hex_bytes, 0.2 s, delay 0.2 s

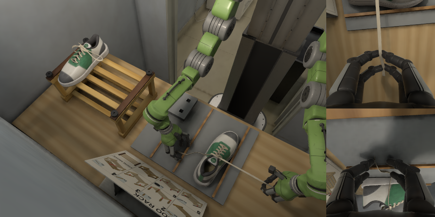R 35 991 349, 39 88 -27, 56 0 83, 26, tips 18 -21 147, 18 21 147, -18 31 146, -18 -37 146. L 354 912 170, -21 97 14, 63 2 78, 0, tips 19 4 145, 18 -8 145, -18 0 139, -18 11 145. Base. Camera 1024, -4 87 49, 100 4 0

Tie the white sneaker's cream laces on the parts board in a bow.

800800800800800800FFF8008CB7A78007897B5800800800800800800800800800800800800FFF800800800800800800800800800800800800800800800
